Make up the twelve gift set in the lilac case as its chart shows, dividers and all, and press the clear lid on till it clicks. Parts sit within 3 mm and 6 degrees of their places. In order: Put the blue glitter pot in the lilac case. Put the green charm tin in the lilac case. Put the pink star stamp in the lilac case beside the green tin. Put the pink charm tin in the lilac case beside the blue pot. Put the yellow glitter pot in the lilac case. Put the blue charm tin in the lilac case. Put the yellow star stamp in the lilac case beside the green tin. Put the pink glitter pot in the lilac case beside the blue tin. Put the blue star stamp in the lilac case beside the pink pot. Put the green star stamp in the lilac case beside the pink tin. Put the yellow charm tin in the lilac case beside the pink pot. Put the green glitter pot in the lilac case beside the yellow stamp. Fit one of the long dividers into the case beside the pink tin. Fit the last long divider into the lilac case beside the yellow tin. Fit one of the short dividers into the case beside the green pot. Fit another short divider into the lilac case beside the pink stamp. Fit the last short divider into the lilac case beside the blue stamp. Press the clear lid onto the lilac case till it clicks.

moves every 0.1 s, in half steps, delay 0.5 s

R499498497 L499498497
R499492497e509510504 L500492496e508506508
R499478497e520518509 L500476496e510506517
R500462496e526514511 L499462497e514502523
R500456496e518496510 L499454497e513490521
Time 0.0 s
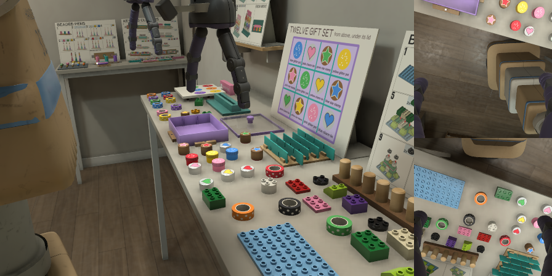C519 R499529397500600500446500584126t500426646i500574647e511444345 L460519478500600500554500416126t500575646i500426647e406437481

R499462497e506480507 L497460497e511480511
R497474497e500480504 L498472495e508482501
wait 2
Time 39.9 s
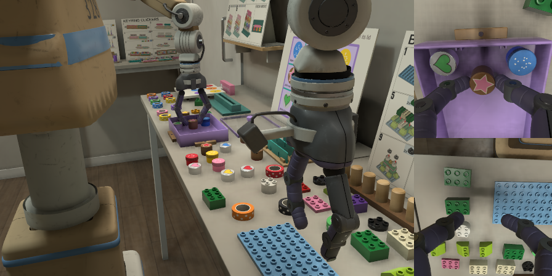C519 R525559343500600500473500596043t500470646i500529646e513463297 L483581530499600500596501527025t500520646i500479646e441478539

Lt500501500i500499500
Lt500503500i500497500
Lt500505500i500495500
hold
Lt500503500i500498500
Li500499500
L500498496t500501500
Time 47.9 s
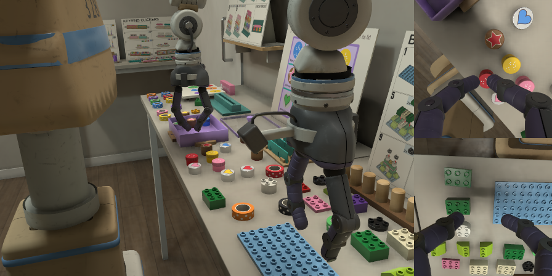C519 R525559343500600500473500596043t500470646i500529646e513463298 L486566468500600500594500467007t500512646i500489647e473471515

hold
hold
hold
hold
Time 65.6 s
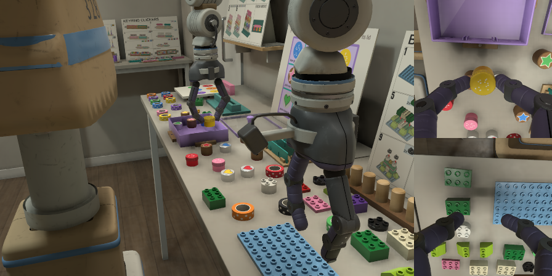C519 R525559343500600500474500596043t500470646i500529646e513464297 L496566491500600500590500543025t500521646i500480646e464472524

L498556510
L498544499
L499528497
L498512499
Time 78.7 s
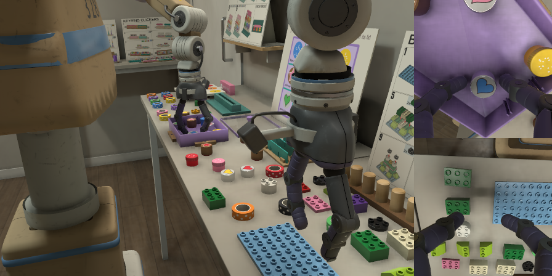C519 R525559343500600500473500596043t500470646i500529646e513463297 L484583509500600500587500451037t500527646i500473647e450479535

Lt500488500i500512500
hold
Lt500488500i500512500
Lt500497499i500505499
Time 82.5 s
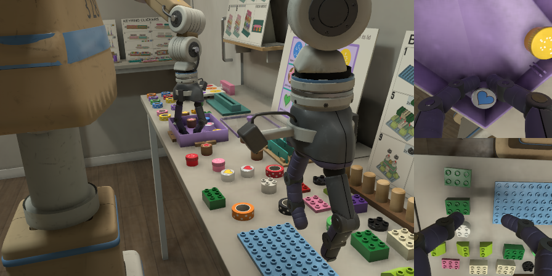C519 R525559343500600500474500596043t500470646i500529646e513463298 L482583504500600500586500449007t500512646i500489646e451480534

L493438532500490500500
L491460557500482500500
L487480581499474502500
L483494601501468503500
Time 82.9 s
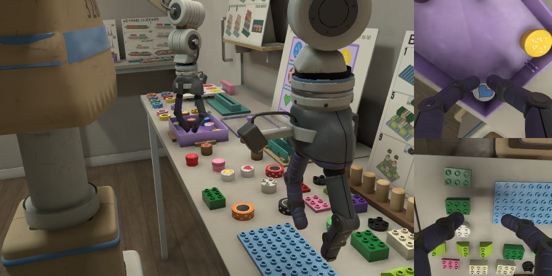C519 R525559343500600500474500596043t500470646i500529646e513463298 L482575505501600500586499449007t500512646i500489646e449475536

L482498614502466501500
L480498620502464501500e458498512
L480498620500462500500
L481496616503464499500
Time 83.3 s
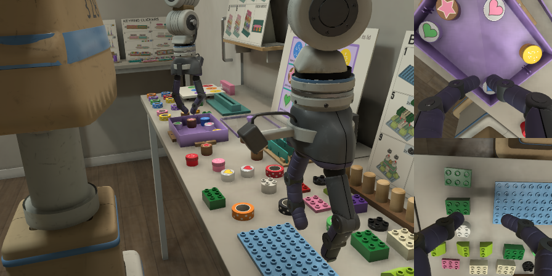C519 R525559343500600500473500596043t500470646i500529646e513463297 L481566516501600500591499459007t500512646i500489646e439471540

L484498610503466499500
L487496588503472499500
L490496563502480501500
L494496530502490501500
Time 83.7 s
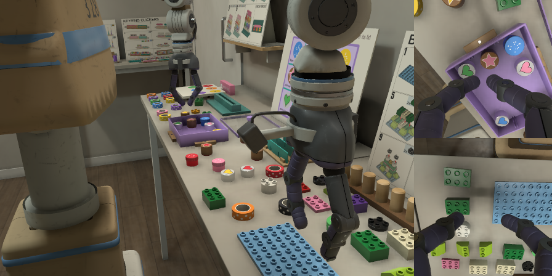C519 R525559343500600500474500596043t500470646i500529646e513463298 L477566540500600499599500484007t500512646i500489646e430471542

L497496507
L498496499
L499496497503500499500
hold
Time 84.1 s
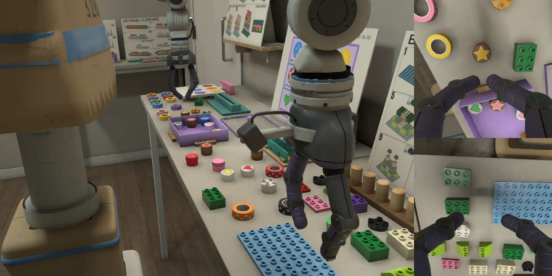C519 R525559343500600500474500596043t500470646i500529646e513463298 L475566559500600499600500504007t500512646i500489646e429472543

hold
hold
hold
hold
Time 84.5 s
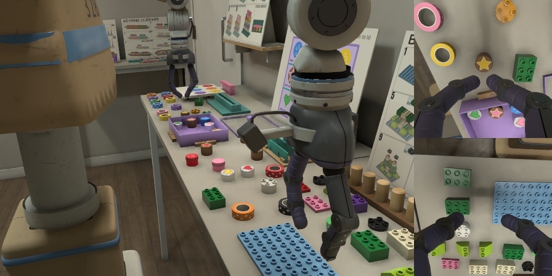C519 R525559343500600500473500596043t500470646i500529646e513463298 L474566561500600500600500506007t500512646i500489646e429473542

L500496496
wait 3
L499516497500490500500t500512500i500488500
L498536499500482500500t500518500i500482500
L498546499500484500500i500484500
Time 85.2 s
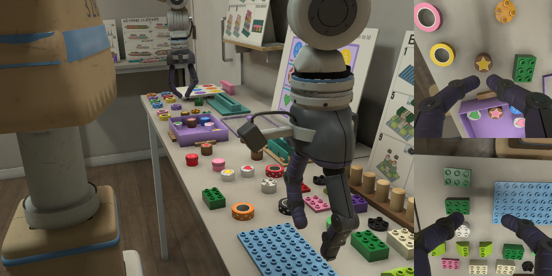C519 R525559343500600500474500596043t500470646i500529646e513463298 L475566561500600500600500506007t500512646i500489646e429472543

L498544499500490500500
L499536497500494500500
L497528497
L497526497
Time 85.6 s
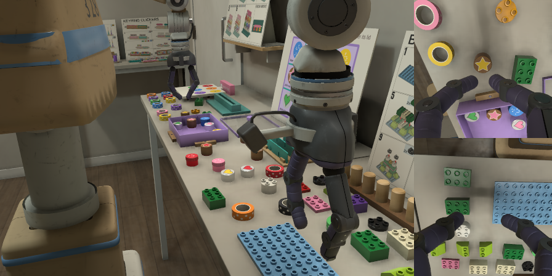C519 R525559343500600500473500596043t500470646i500529646e513463298 L475570561500600500599500512026t500523646i500480647e430474542

L498524499
L498514499
hold
hold
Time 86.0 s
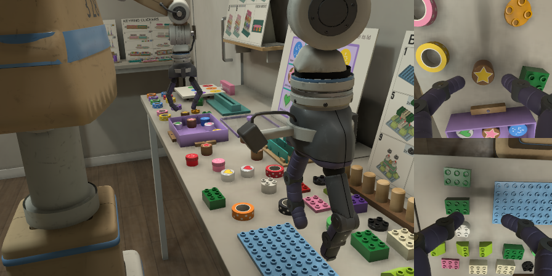C519 R525559343500600500473500596043t500470646i500529646e513463298 L475578561500600500599500517043t500530646i500471647e433478541

hold
hold
L499496497t500495500i500505500
hold
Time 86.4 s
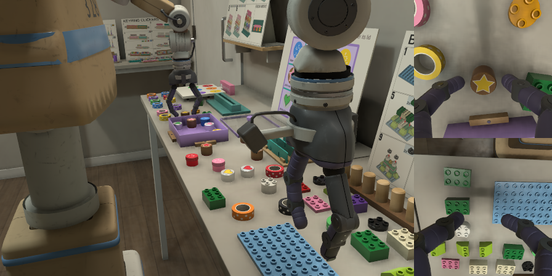C519 R525559343500600500474500596043t500470646i500529646e513463298 L475582561500600500599500517043t500530646i500471647e434480541

Lt500495500i500505500
Lt500495500i500505500
Lt500495500i500505500
Lt500495500i500505500
Lt500499500i500501500
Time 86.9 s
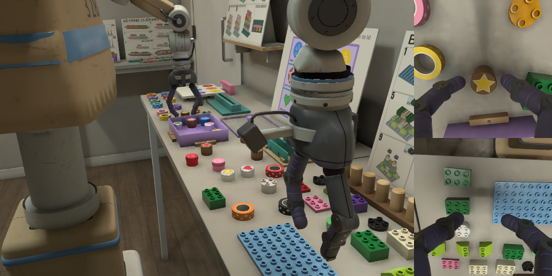C519 R525559343500600500474500596043t500470646i500529646e513463298 L475582561500600500599500517036t500526646i500474647e434480541

Lt500496498i500507497
Lt500491496i500513495
Lt500489496i500516494
L499492497
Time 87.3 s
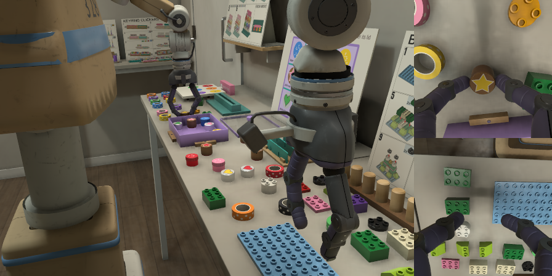C519 R525559343500600500473500596043t500470646i500529646e513463298 L475582561500600500599500517027t500522646i500478647e434480541

L499470497
L499446497
L498428488500492500500
L499428476500482500500
L501446451500462500500e483474504
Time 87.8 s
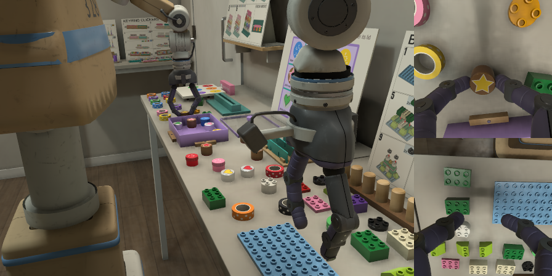C519 R525559343500600500473500596043t500470646i500529646e513463298 L475582561500600500599500517025t500521645i500479646e434480541

L503470425499442502500
L506488398499420502500
L507494381497406501500
L508498379498404499500
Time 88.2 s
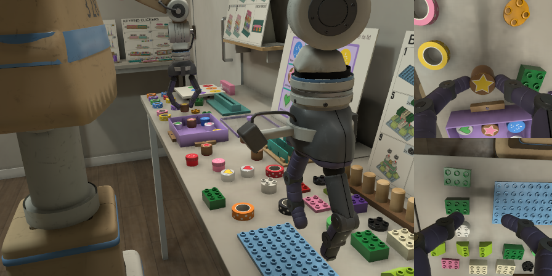C519 R525559343500600500474500596043t500470646i500529646e513463298 L475573560500600500598500519025t500520645i500479646e431476542

L506502389498410499500
L505520411497428501500
L503540436497448501500
L501554466497472501500
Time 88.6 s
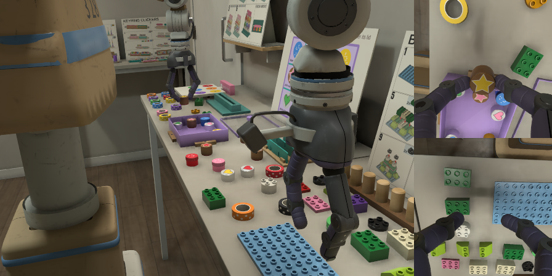C519 R525559343500600500474500596043t500470646i500529646e513463298 L476566547500600501584499554025t500520645i500479646e427473543

L497558486498488499500e523522492
L497546497
L498530499
L498514499
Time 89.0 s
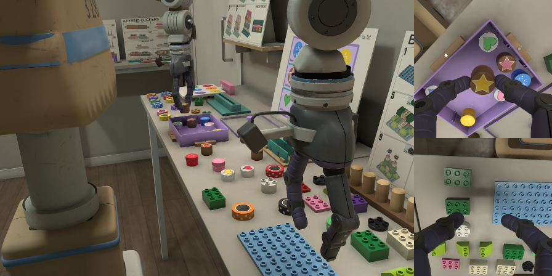C519 R525559343500600500474500596043t500470646i500529646e513463298 L478569523500600501534499594025t500520645i500479646e434476541

hold
hold
hold
hold
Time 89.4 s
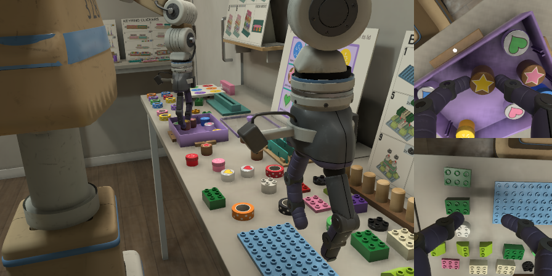C519 R525559343500600500473500596043t500470646i500529646e513463297 L478580520500600500525500597025t500520645i500479646e438480540

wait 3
Lt500495499i500508498
Lt500501500i500501500
Lt500502500i500498500
Lt500504500i500496500
Li500496500
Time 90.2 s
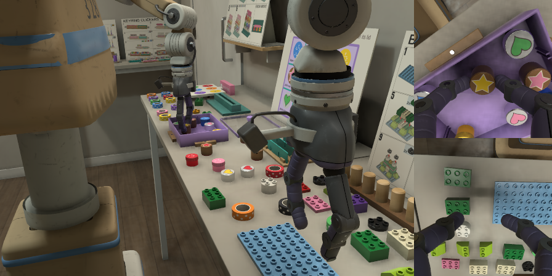C519 R525559343500600500474500596043t500470646i500529646e513463297 L478581520500600500525500597025t500520645i500479646e438481540

Lt500503500
Lt500502500i500498500
hold
L505498498t500501500i500499500
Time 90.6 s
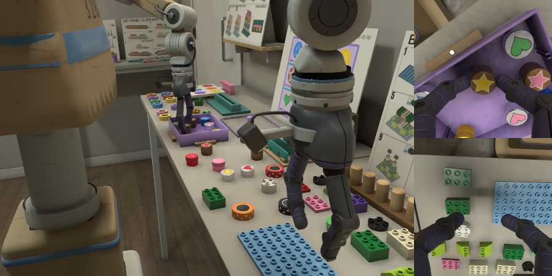C519 R525559343500600500473500596043t500470646i500529646e513463297 L478581520500600500525500597029t500523646i500478646e438481540

L518502494
L525504491i500499500
L526506489
L520502493
hold
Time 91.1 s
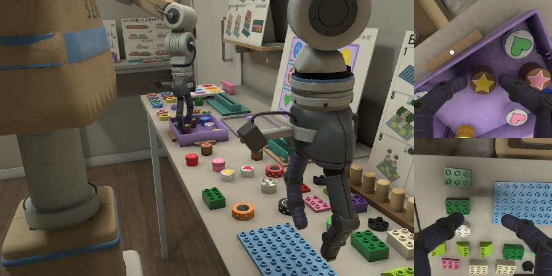C519 R525559343500600500474500596043t500470646i500529646e513463297 L478581520500600500525500597036t500527646i500474646e438481540

L501498498
hold
hold
Lt500488500i500511500
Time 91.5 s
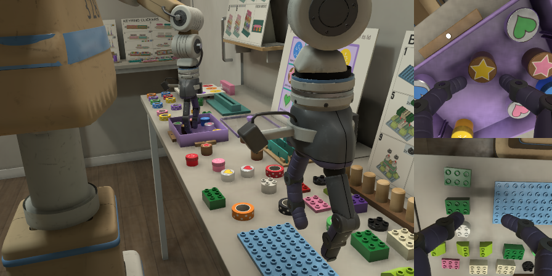C519 R525559343500600500474500596043t500470646i500529646e513463298 L483583519500600500525500597037t500527646i500473646e442482538

hold
Lt500488500i500512500
Lt500495500i500505500
Lt500497500i500505500
Lt500497499i500504499
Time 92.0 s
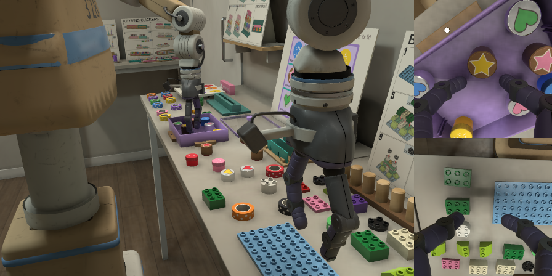C519 R525559343500600500474500596043t500470646i500529646e513463297 L484583519500600500525500597037t500527646i500473646e444482538

Lt500494498i500509497
Lt500498499i500503499
Lt500502501i500499501
L498496499500504500500
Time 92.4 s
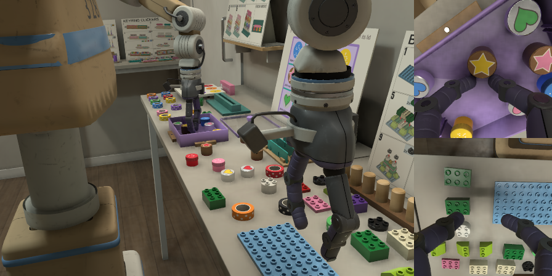C519 R525559343500600500474500596043t500470646i500529646e513463297 L484583519500600500525500597011t500513646i500485647e444482538

L496498500
L489498500
L484498502
L481496503
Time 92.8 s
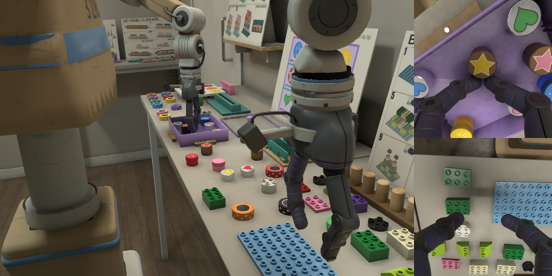C519 R525559343500600500474500596043t500470646i500529646e513463297 L484583519500600500525500597002t500509645i500491645e444482538

L483498504
hold
hold
hold
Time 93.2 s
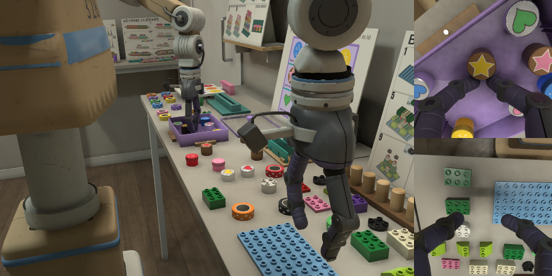C519 R525559343500600500473500596043t500470646i500529646e513463297 L483583519500600500527500596007t500512646i500489646e442482538

L494496498500502500500
L491496501500504500500
L488496502500504500500
L489498500500504500500
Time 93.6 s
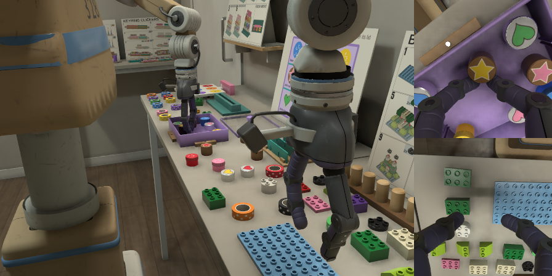C519 R525559343500600500474500596043t500470646i500529646e513463297 L481583520500600500527500596007t500512646i500489646e441482539

L491498501500504500500
L491498501500504500500
hold
hold
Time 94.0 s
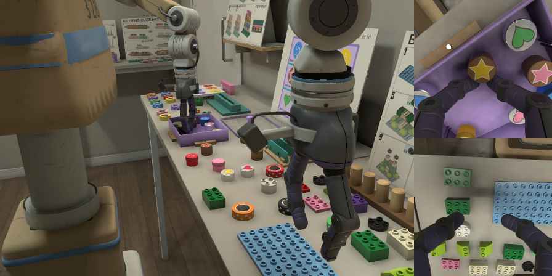C519 R525559343500600500473500596043t500470646i500529646e513463297 L479583520500600500529500596007t500512646i500489646e440482539

hold
hold
L501486498
L503474497
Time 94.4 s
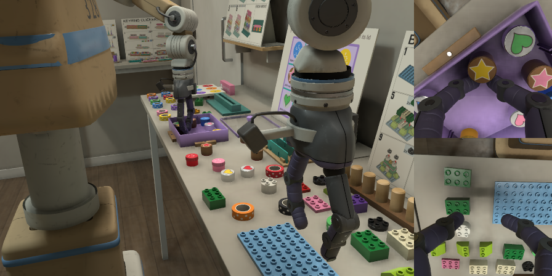C519 R525559343500600500474500596043t500470646i500529646e513463297 L478583520500600500531500595007t500512646i500489646e438482540

L502452496
L500436496
L503432482
L510440465
L519462441e548480484
L525482420e570486473
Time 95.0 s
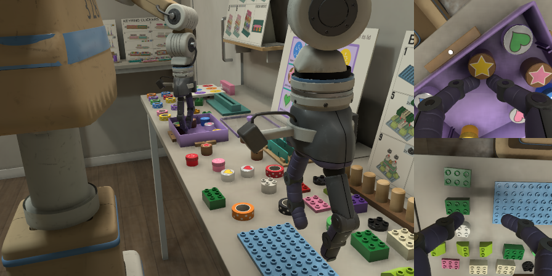C519 R525559343500600500474500596043t500470646i500529646e513463297 L479581520500600500531500595007t500512646i500489646e438481540

L531494400
Re500502504 L535498387e600492445
L536496380500500500500e603488431
L535496382e597492424
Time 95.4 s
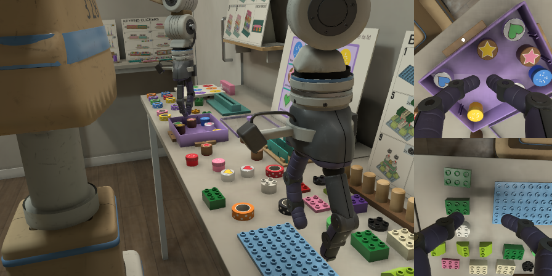C519 R525559343500600500474500596043t500470646i500529646e513463298 L480568517501600500531500595007t500512646i500489646e438476540

L535496382
L537498383
Re501504503 L536498385498498499500e572498402
L534498389e562486400
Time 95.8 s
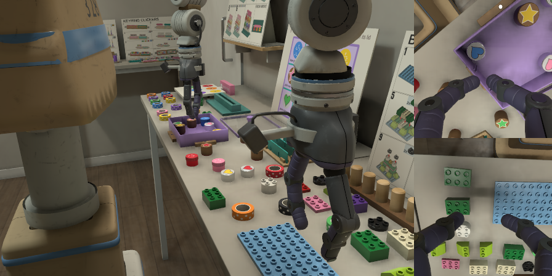C519 R525559343500600500474500596043t500470646i500529646e513463298 L487567494500600500531500595007t500512646i500489646e459473529

L526498413
L518496438
L506498470
hold
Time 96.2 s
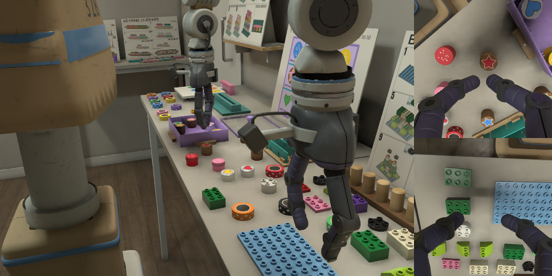C519 R525559343500600500474500596043t500470646i500529646e513463298 L494566473500600501531499595007t500512646i500489646e473473515

L497498501
L497496501500500500500
hold
hold
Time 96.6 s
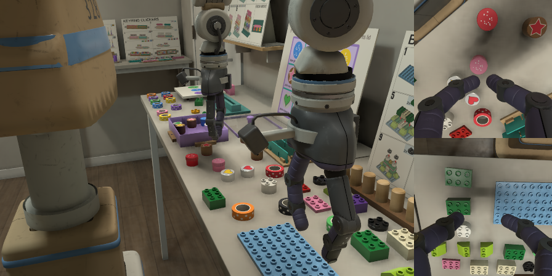C519 R525559342500600500473500596043t500470646i500529646e513463298 L500566453500600500530500595007t500512646i500489646e483472497

hold
hold
L496500505
L498500506
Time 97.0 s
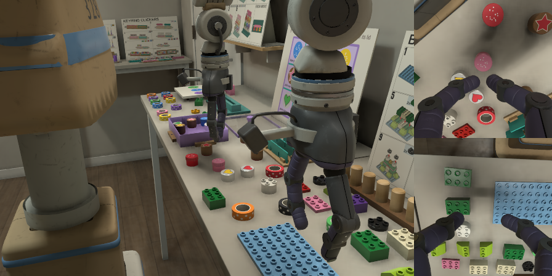C519 R525559343500600500473500596043t500470646i500529646e513463298 L501566453500600500530500595007t500512646i500489646e483472497

hold
hold
hold
L495516502t500512500i500488500
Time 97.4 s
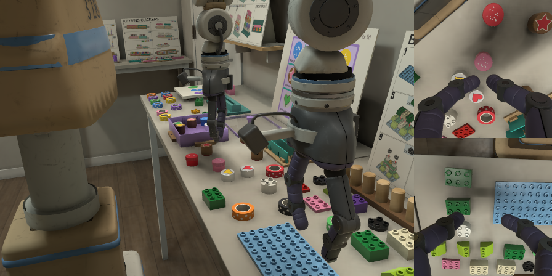C519 R525559343500600500474500596043t500470646i500529646e513463298 L501566453500600500530500595007t500512646i500489646e483472497

L493536501t500518500i500482500
L493546501i500484500
L496546500
L497538501
L497532503
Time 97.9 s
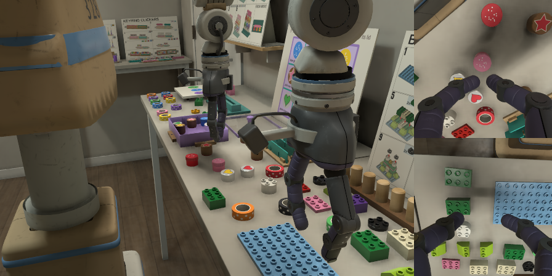C519 R525559343500600500473500596043t500470646i500529646e513463298 L501566454500600500530500595007t500512646i500489646e483472497

L497528501
L497524501
L497514501
hold
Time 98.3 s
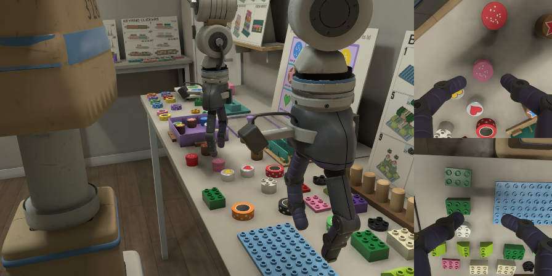C519 R525559343500600500474500596043t500470646i500529646e513463298 L500575453500600500530500595041t500529646i500472647e483478496

hold
hold
hold
hold
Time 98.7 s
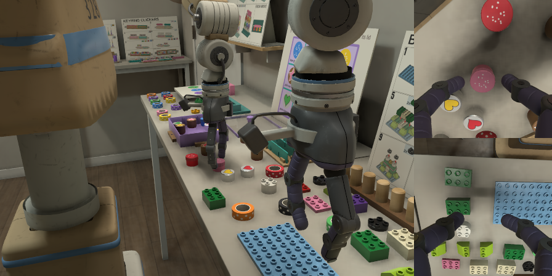C519 R525559343500600500473500596043t500470646i500529646e513463298 L500582454500600500530500595043t500530646i500471647e483483495

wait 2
L498498499t500495500i500505500
hold
Lt500495500i500505500
Lt500495500i500505500
Lt500495500i500505500
Lt500495500i500505500
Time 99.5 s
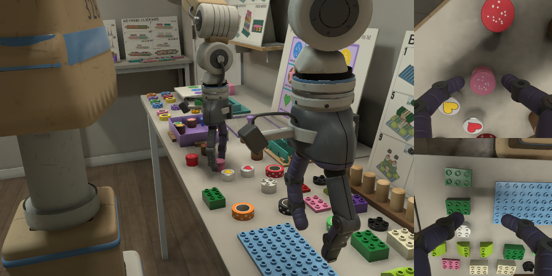C519 R525559343500600500474500596043t500470646i500529646e513463298 L500582453500600500530500595041t500529646i500471647e483483495

Lt500498499i500502499
Lt500495498i500509497
Lt500491497i500515495
Lt500489496i500516494
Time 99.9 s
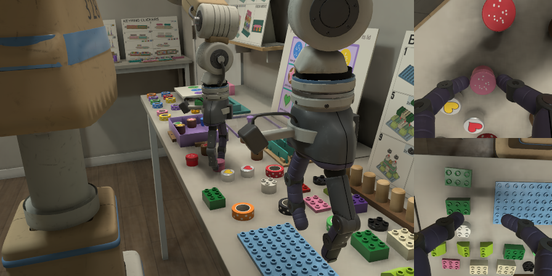C519 R525559343500600500474500596043t500470646i500529646e513463298 L500582453500600500530500595028t500522646i500477647e483483495

L497484501t500489496
L497460501t500489496i500516495
L496438505
L495428513500498500500
L489436530500492500500e489452532
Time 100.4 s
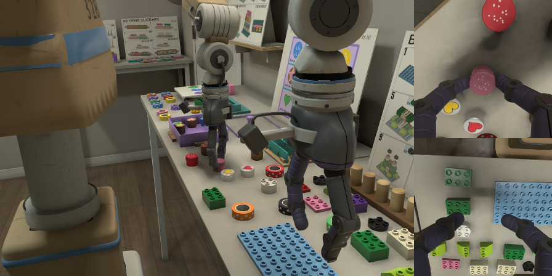C519 R525559343500600500474500596043t500470646i500529646e513463298 L500582453500600500530500595025t500521646i500479646e483483495

L483456551500486500500e478464547
L473478578500478500500e464482569
L467492599499472502500e450492583
L464496615499468502500
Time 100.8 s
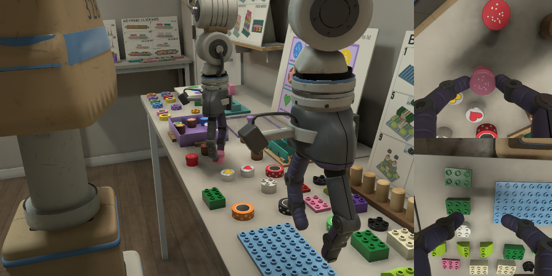C519 R525559343500600500473500596043t500470646i500529646e513463298 L500574454500600500530500595025t500521646i500479646e483477498

L463498617500468500500
L463498617502468501500
L463498619502466501500
L466498611500468500500
